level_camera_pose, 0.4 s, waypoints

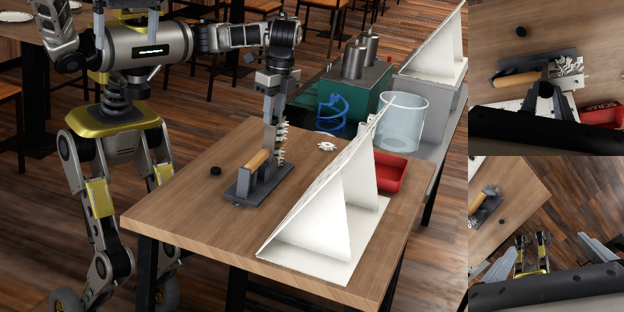R -189 376 1325, 0 100 0, -80 0 -60, 110. L 151 574 1471, 0 100 0, 74 0 68, 26. Base. Camera 741, 4 42 91, 100 -10 0
R453594581500600500420500440110 L538643618500600500574500568026 B500500500

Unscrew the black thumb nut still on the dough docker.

L538643618500600500496500600014
